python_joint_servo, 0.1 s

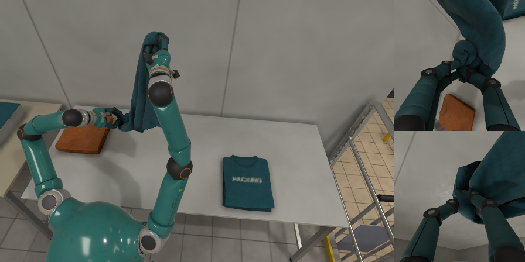R joints 170 47 -38 44 59 -70 -125, 497 -119 897, 89 41 20, -14 65 -74, 0, tips 0 0 145, 12 10 149, -12 18 143. L joints 146 76 -55 113 -86 86 -87, 476 96 473, 74 -35 -57, -67 -39 -63, 0, tips 0 8 145, 12 -5 147, -12 -3 146. Torso joints 373. Base. Camera -233 -464 1332, 65 17 -74, 29 -96 4
right.servo_j([2.973, 0.813, -0.655, 0.764, 1.038, -1.219, -2.176])
right.gripper.move(0.000)
right.move_thumb(0.000, 0.000, 0.145)
right.move_index(0.012, 0.010, 0.149)
right.move_middle(-0.012, 0.018, 0.143)
left.servo_j([2.549, 1.321, -0.966, 1.973, -1.509, 1.497, -1.522])
left.gripper.move(0.000)
left.move_thumb(0.000, 0.008, 0.145)
left.move_index(0.012, -0.005, 0.147)
left.move_middle(-0.012, -0.003, 0.146)
torso.move(0.373)
base.move(0.000, 0.000, 0.000)

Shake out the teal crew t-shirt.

right.servo_j([2.967, 0.798, -0.622, 0.757, 1.002, -1.214, -2.174])
right.gripper.move(0.001)
right.move_thumb(0.000, 0.026, 0.125)
right.move_index(0.012, -0.023, 0.132)
right.move_middle(-0.012, 0.012, 0.141)
left.servo_j([2.547, 1.319, -0.967, 1.976, -1.514, 1.492, -1.511])
left.move_thumb(0.000, -0.020, 0.127)
left.move_index(0.012, 0.019, 0.133)
left.move_middle(-0.012, 0.019, 0.133)
